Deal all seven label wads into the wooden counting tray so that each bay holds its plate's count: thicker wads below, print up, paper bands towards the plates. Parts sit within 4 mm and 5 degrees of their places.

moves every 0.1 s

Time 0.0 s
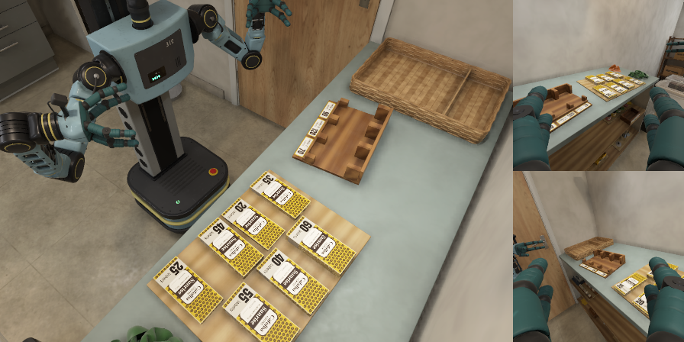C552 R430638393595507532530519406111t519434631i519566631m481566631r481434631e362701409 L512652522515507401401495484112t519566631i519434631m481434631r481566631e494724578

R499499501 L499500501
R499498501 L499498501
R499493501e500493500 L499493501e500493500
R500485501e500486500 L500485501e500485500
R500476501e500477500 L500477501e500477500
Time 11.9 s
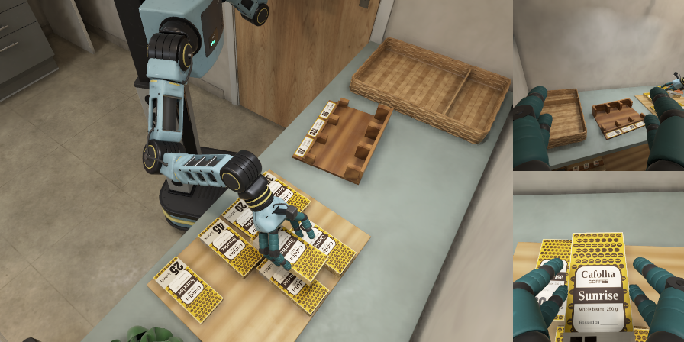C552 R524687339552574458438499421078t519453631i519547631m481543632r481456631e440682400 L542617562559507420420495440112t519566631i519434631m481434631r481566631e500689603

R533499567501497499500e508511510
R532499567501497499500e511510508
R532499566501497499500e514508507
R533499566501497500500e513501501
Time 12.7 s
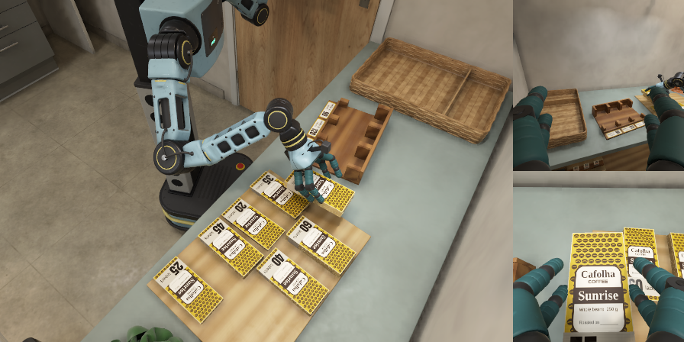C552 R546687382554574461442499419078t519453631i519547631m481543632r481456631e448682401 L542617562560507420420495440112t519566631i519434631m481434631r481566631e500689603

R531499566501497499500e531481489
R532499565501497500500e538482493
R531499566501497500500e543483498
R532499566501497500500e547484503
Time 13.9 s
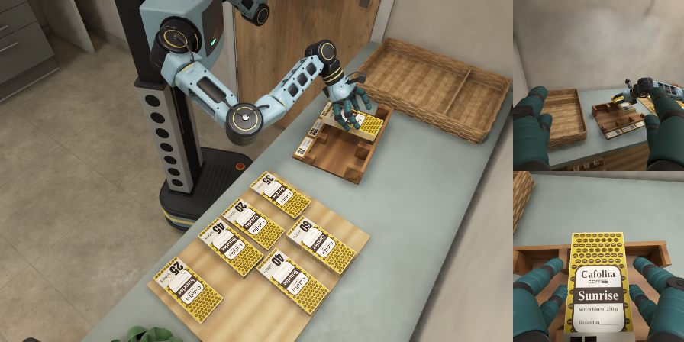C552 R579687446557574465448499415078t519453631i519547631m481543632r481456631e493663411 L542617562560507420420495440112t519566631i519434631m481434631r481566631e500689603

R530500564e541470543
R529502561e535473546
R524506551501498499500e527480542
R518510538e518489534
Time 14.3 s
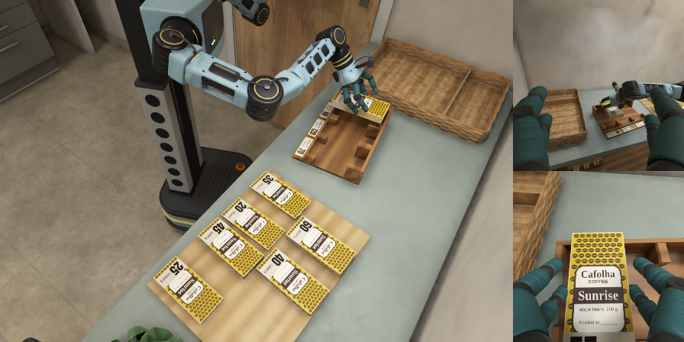C552 R589689465557575466449499414078t519453631i519547631m481543632r481456631e506654425 L542617562560507420420495440112t519566631i519434631m481434631r481566631e500689603

R510508522e509498521
R504505510
hold
hold
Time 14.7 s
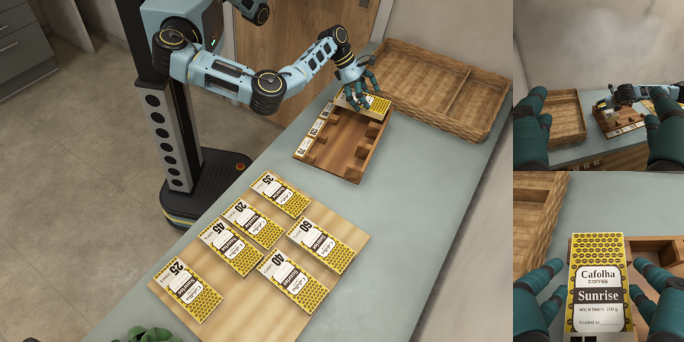C552 R591691469558575467450500414078t519453631i519547631m481543632r481456631e508653430 L542617562559507420420495440112t519566631i519434631m481434631r481566631e500689603

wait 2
R499499500
R499500500
R499504500
R499508499
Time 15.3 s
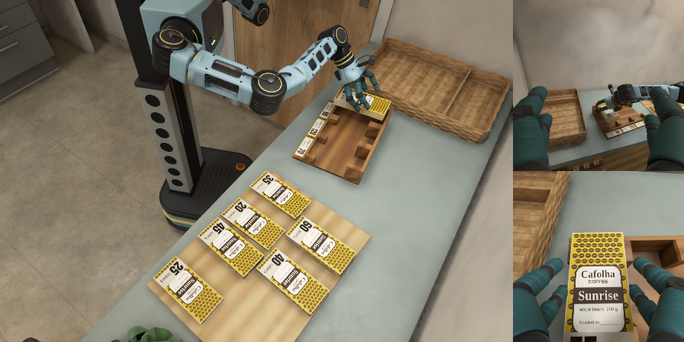C552 R591691470558574467450500413078t519453631i519547631m481543632r481456631e508654431 L542617562559507420420495440112t519566631i519434631m481434631r481566631e500689603

R499514499
R500519498
R500522498e500504502
R500524498e501501502
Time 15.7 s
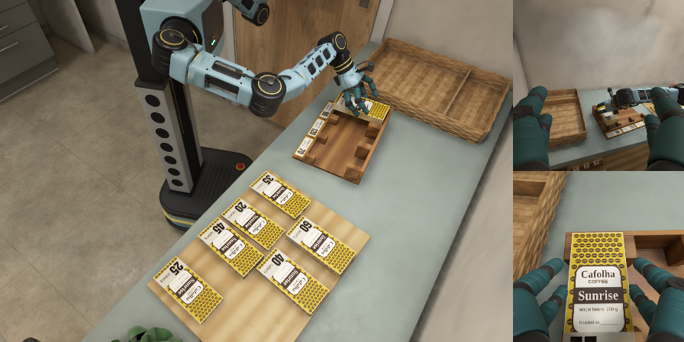C552 R591697469558574467450500413078t519453631i519547631m481543632r481456631e507656431 L542617562559507420420495440112t519566631i519434631m481434631r481566631e500689603

R500524499e501501503
R500523499
R500520499
R499517499
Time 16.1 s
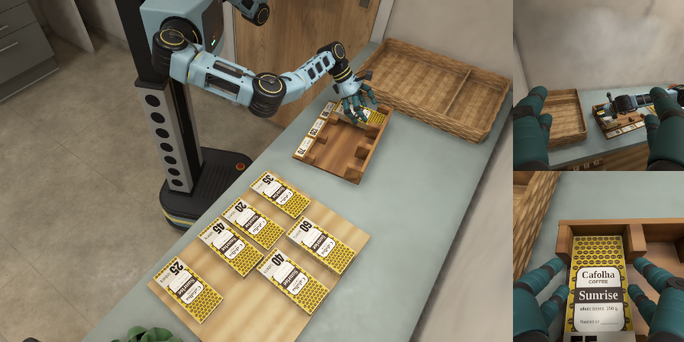C552 R592705469558574467450500413078t519453631i519547631m481539632r481460632e508656432 L542617562559507420420495440112t519566631i519434631m481434631r481566631e500689603

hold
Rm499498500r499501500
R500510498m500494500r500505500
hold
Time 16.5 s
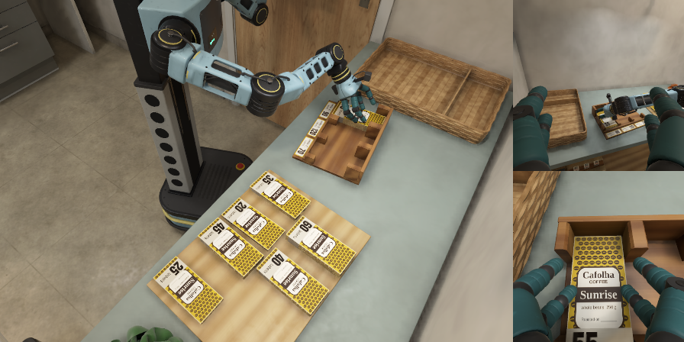C552 R591705469558574467450500413078t519453631i519547631m481535631r481465631e508657432 L541617563559507420420495440112t519566631i519434631m481434631r481566631e500689603

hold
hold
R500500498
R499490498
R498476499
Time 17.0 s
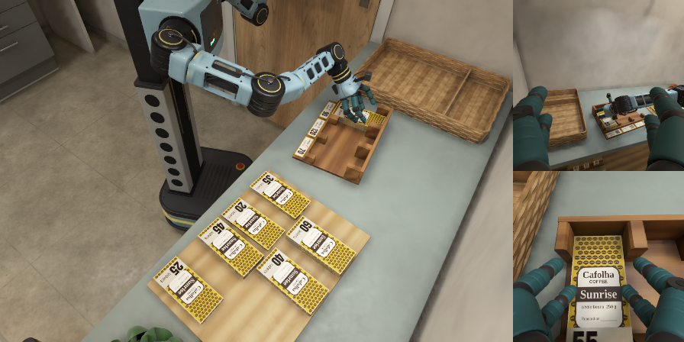C552 R591705469558575467450500413078t519453631i519547631m481535631r481465631e508656432 L542617562559507420420495440112t519566631i519434631m481434631r481566631e500689603

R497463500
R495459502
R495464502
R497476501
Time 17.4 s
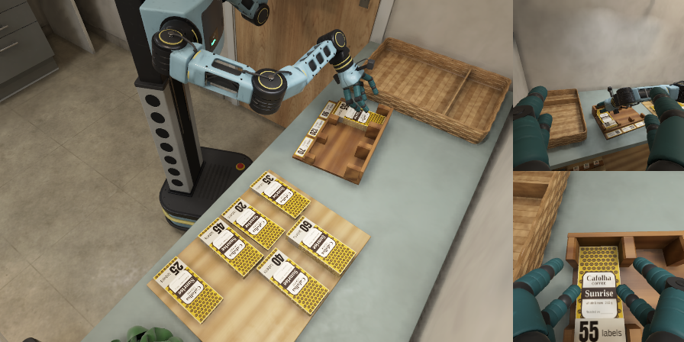C552 R591693470558574467450501413078t519453631i519547631m481530631r481470631e508652430 L542617562559507420420495440112t519566631i519434631m481434631r481566631e500689603

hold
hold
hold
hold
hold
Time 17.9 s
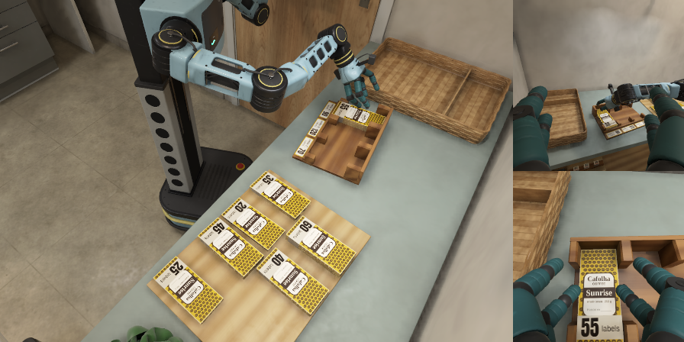C552 R590690470558574467450500413078t519453631i519547631m481529631r481470631e508650430 L542617562559507420420495440112t519566631i519434631m481434631r481566631e500689603

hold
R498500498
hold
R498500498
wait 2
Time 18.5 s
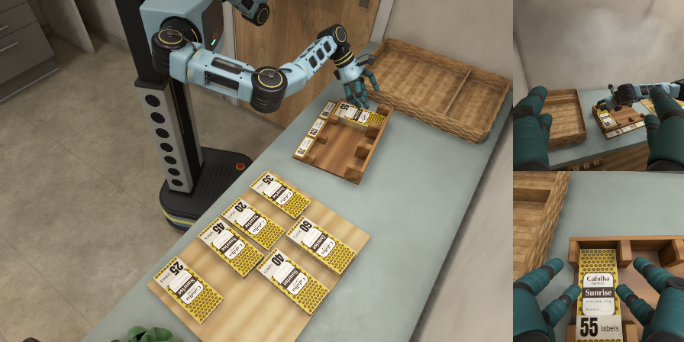C552 R590691470558574467450500413078t519453631i519547631m481529631r481470631e508650430 L542617562559507420420495440112t519566631i519434631m481434631r481566631e500689603

R493498488m500517500r500483500
R486496477500501500500t500498500i500502500m500520500r500481500
R477497461
R470498450500502500500r500491499
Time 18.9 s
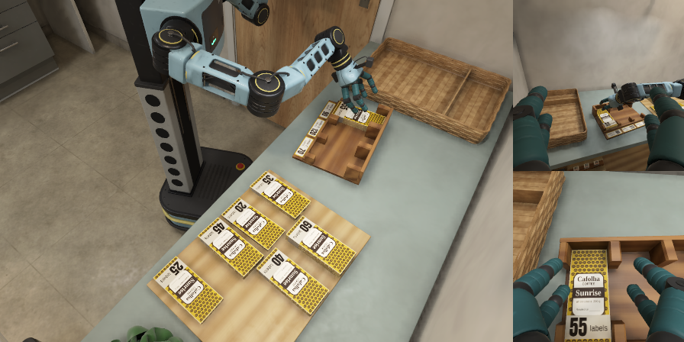C552 R587690464558574466450500414080t519451631i519548631m481546632r481454632e506650424 L542617562559507420420495440112t519566631i519434631m481434631r481566631e500689603

R466500443500502501500
R464500440500503501500i500501500
R462501439500503502500
R461501439500503502500
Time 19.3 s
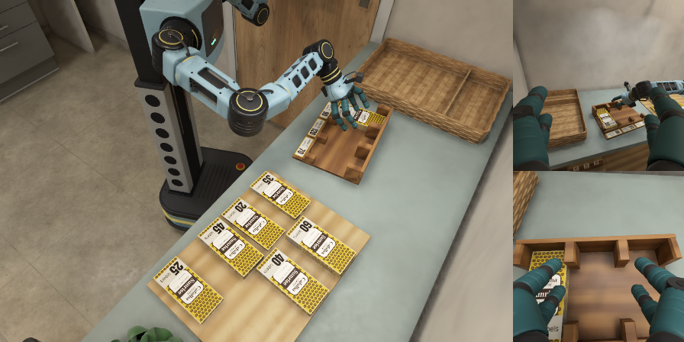C552 R576690445557575465448500415082t519451631i519549631m481549631r481450631e494650407 L542617562559507420420495440112t519566631i519434631m481434631r481566631e500689603

R460501440500503502500
R459501441500503501500
R457501441501504501500
R456501442
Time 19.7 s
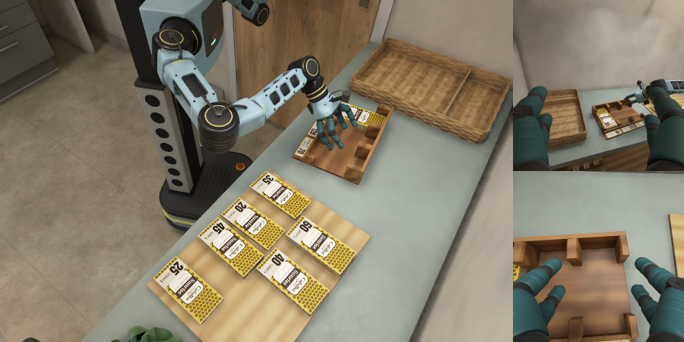C552 R563690426555575464445500416082t519451631i519549631m481549631r481450631e477648393 L542617562559507420420495440112t519566631i519434631m481434631r481566631e500689603

R455501443501504502500
R455501444
R454501445500504502500
R454501445500504501500
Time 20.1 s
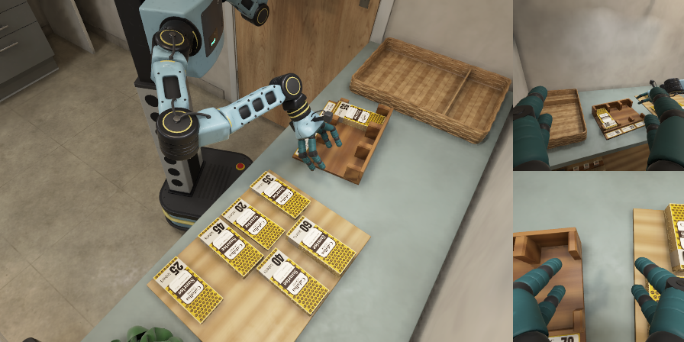C552 R548691407553576463442500418082t519451631i519549631m481549631r481450631e455644385 L542617562559507420420495440112t519566631i519434631m481434631r481566631e500689603

R453501446500504501500
R452501447500503501500
R451500448500503502500
R450500449501503502500
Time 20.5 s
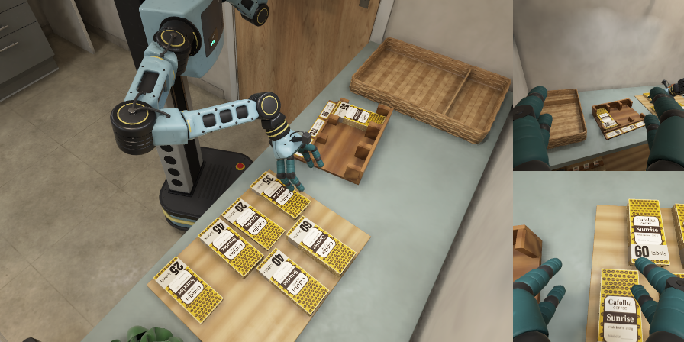C552 R532691390551577461439500420082t519451631i519549631m481549631r481450631e433638385 L542617562559507420420495440112t519566631i519434631m481434631r481566631e500689603

R450500450501503501500
R449500451501503501500e445482521
R448501452500503501500
R447501452500503501500
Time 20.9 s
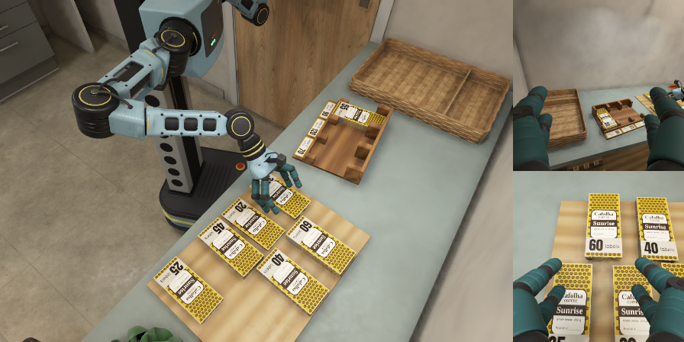C552 R516692373549578461437500422082t519451631i519549631m481549631r481450631e415631391 L542617562559507420420495440112t519566631i519434631m481434631r481566631e500689603

R446501453500503501500
R446501454500503501500
R447504457500503501500e471487524
R450507459
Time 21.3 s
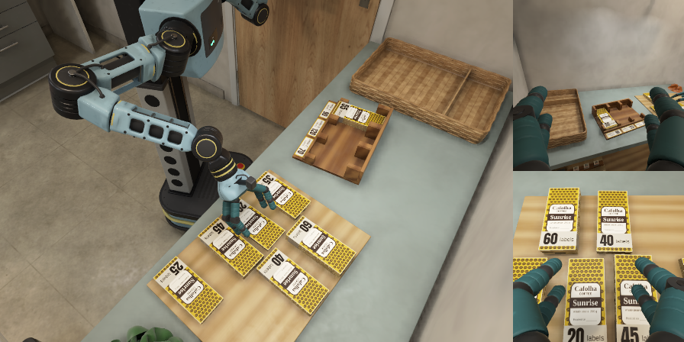C552 R498692358547578459435500424082t519451631i519549631m481549631r481450631e403625400 L542617562559507420420495440112t519566631i519434631m481434631r481566631e500689603

R459514467500502500500
R470519477500502500500
R483516488
hold
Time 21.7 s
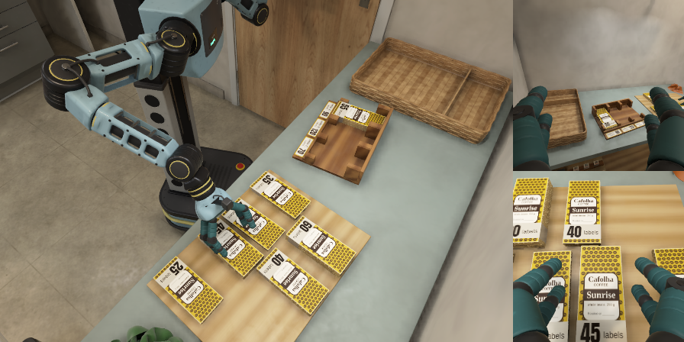C552 R487698349546578459433500425082t519451631i519549631m481549631r481450631e399624403 L542617562559507420420495440112t519566631i519434631m481434631r481566631e500689603

hold
hold
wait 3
R501499501
hold
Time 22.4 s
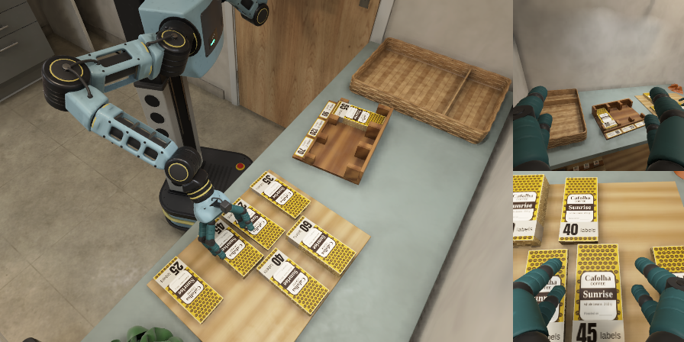C552 R487698348546578458433500426082t519451631i519549631m481549631r481450631e399624403 L542617562559507420420495440112t519566631i519434631m481434631r481566631e500689603

hold
hold
R499507501
R498515500
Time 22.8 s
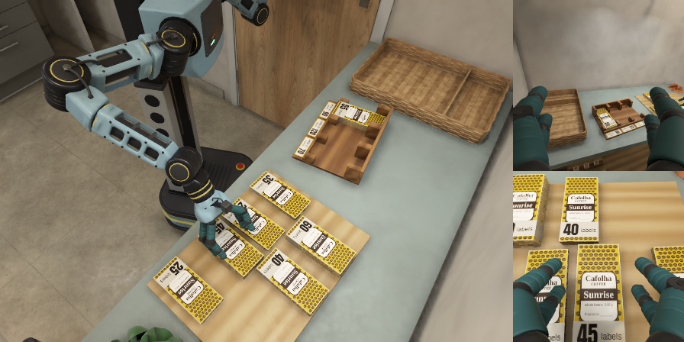C552 R487699349546578458433500426082t519451631i519549631m481549631r481450631e399624403 L542617562559507420420495440112t519566631i519434631m481434631r481566631e500689603

R498522500
R498525499
R499523500
R499519501
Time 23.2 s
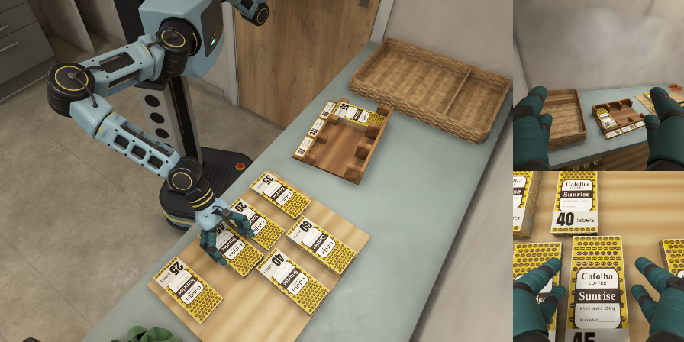C552 R487707348546578458433500426082t519451631i519549631m481549631r481450631e401626401 L542617562559507420420495440112t519566631i519434631m481434631r481566631e500689603

R499511501
hold
hold
hold
Rt500502500i500498500m500492500r500508500
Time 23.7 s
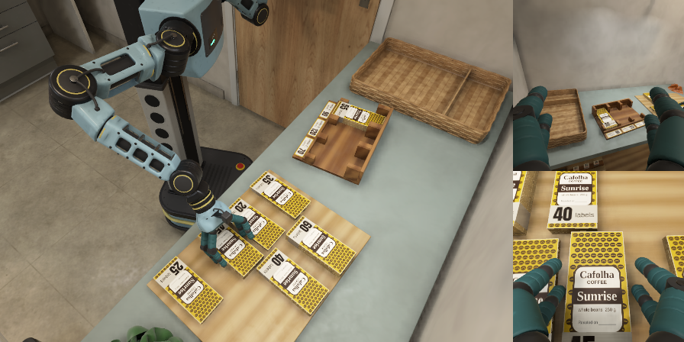C552 R486709348546578458433500426082t519451631i519549631m481549631r481450631e402628400 L542617562559507420420495440112t519566631i519434631m481434631r481566631e500689603

Rm500489500r500512500
Rr500512500
Rm500491500r500514500
Rm500487500r500515500
Rm500486500
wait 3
R499487500
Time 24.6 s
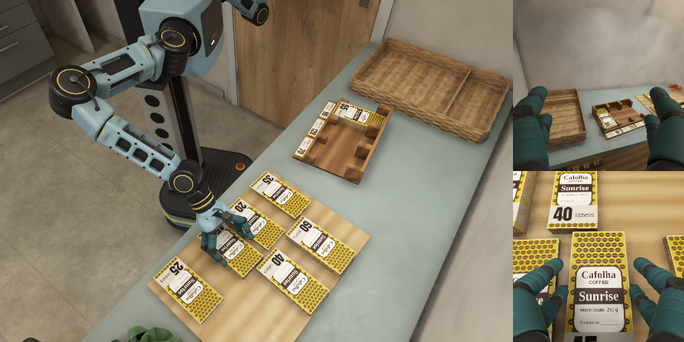C552 R486709348546578458433500426079t519453631i519548631m481544631r481456631e402628400 L542617562559507420420495440112t519566631i519434631m481434631r481566631e500689603

R500472501e494491507
R504454503e491487511
R511444507500499500500e492488510
R526450516500497500500
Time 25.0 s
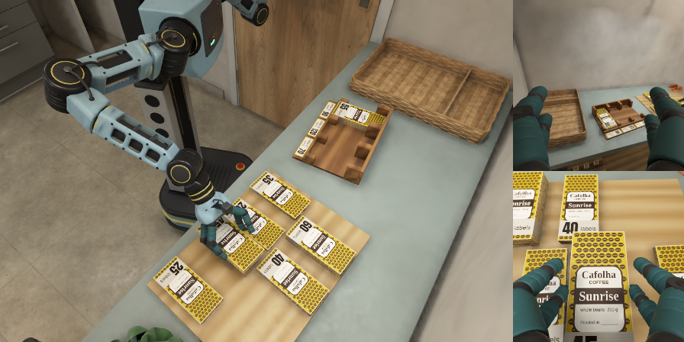C552 R488698349546578458433500426079t519453631i519548631m481544632r481457631e399624403 L542617562559507420420495440112t519566631i519434631m481434631r481566631e500689603

R541463525500496500500
R553479532500496500500
R558490536500496500500
R559496539500496500500
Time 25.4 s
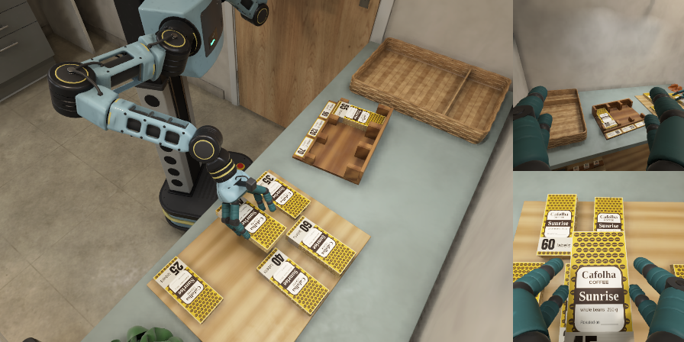C552 R503688358547579460436499423079t519453631i519548631m481544632r481457631e405625398 L542617562559507420420495440112t519566631i519434631m481434631r481566631e500689603

R558498542500496499500
R556498545500496499500
R555498547500496499500
R553498549500496499500
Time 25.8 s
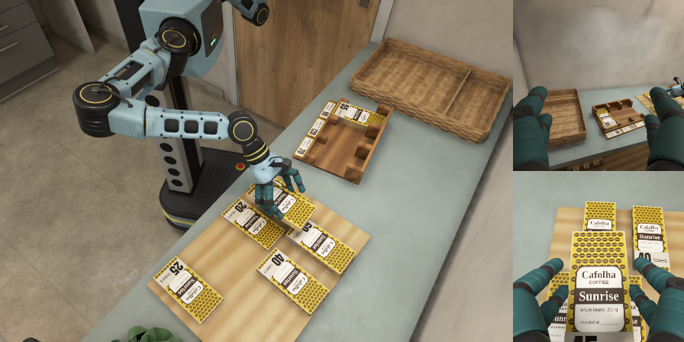C552 R522688372549579463440500420078t519453631i519548631m481544632r481457631e420631389 L542617562559507420420495440112t519566631i519434631m481434631r481566631e500689603

R552499550500495499500
R550499552500495499500
R548499553500495499500
R547498555500496500500
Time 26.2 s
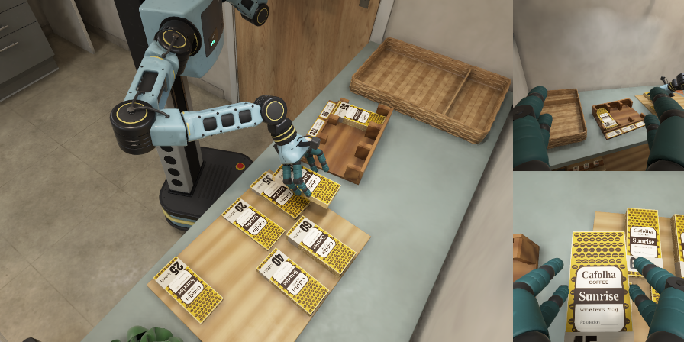C552 R539688388551579465444500417078t519453631i519548631m481544632r481457631e439639384 L542617562559507420420495440112t519566631i519434631m481434631r481566631e500689603

R545498556500496500500e563521503
R543498558500496499500e562519508
R541498559500496499500e561516513
R538500560500496499500e560515518
